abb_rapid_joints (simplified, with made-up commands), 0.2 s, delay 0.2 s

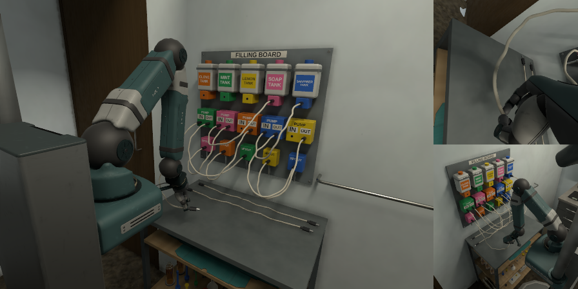R joints -9 44 144 -41 -36, 404 45 70, 8 -35 -93, 78 60 -16, 0, tips 18 35 107, 19 51 108, 7 45 63. Torso joints 803. Base. Camera -251 -489 591, 82 50 -28, 53 -85 3
MoveAbsJ [-8.7,44.1,144.1,-41.1,-36.4], v10, fine, tool0;
g_MoveTo 0.0;
Set_thumb [17.7,34.8,107.0];
Set_index [19.2,50.7,107.8];
Set_middle [6.8,45.2,62.8];
Set_torso [802.7];
Set_base [0.0,0.0,0.0];

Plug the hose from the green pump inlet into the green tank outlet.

MoveAbsJ [-10.4,24.1,144.0,-11.0,-46.0], v800, fine, tool0;
g_MoveTo 0.1;
Set_thumb [19.7,48.9,99.0];
Set_index [22.2,38.7,99.8];
Set_middle [6.8,44.4,63.5];
Set_base [0.1,0.0,0.0];
